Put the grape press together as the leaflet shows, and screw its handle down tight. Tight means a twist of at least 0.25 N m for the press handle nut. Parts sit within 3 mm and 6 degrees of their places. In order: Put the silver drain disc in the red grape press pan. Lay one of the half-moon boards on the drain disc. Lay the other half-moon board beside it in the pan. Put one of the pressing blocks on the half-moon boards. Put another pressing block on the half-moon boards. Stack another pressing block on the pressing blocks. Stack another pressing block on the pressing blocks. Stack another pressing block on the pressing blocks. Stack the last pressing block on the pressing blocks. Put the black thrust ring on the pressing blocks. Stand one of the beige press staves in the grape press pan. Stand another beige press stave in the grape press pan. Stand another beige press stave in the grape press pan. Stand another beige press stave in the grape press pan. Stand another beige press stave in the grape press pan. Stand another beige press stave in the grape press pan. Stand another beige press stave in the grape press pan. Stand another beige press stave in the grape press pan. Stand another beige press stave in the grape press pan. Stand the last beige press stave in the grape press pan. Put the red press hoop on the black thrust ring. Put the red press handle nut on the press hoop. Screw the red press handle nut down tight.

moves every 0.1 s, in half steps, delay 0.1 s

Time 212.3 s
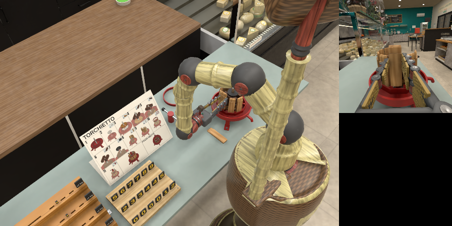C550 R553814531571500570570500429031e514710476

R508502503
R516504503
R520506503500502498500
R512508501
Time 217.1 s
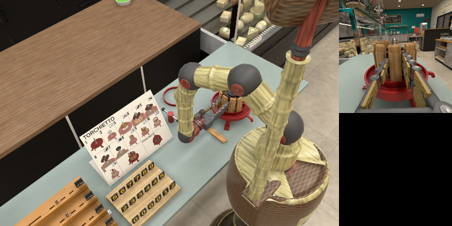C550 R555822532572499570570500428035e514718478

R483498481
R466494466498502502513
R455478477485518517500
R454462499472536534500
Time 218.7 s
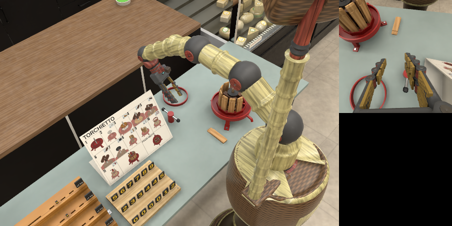C550 R487815543542583464434501425048e521706501

R380532494523580518500
R383534488525582514500
R385536480525582512500
R389534476527582510500
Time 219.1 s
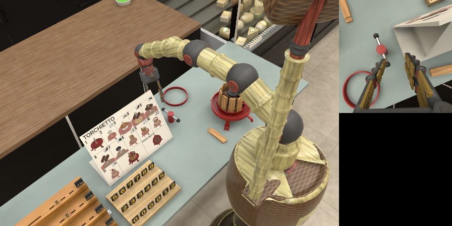C550 R464822542515592463406502467048e519709500

R394536473528582504500
R398534471526582500500
R402534467526582496500
R406532466524580494500
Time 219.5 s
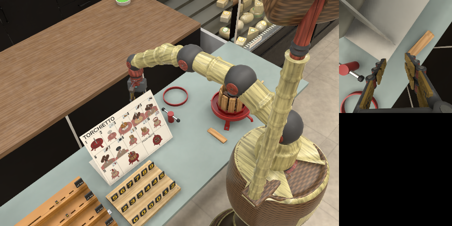C550 R441830536497598479403502526048e513708492

R414528464523576492500
R426522469519568491500
R447514476513552493500
R469508486508536495500
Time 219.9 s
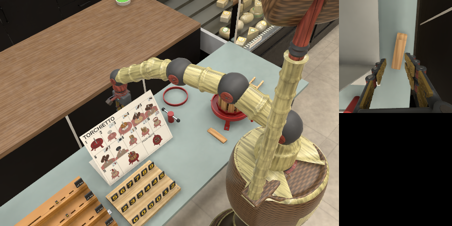C550 R421837529498600497431501572048e502717482

R488502493504518498500
hold
hold
hold
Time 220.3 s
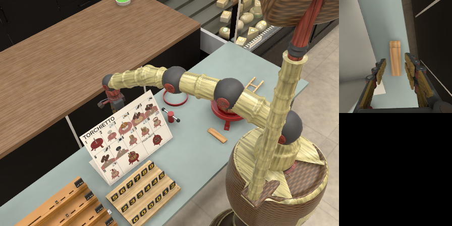C550 R417839528501600500444500583048e499723479

R502496498500500500500
R500506498
R498522496
R500534494
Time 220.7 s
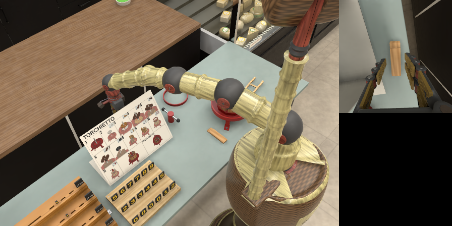C550 R416840528500600500444500583048e499724479

R500534496
R502528498500500502473
R504524498
R506514498
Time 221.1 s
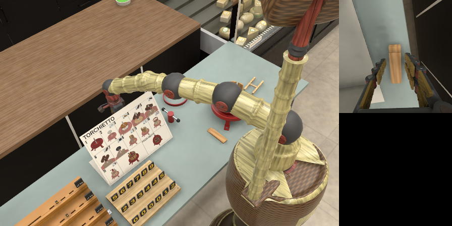C550 R415848527501600500444501583048e498732479

hold
hold
hold
R504496498
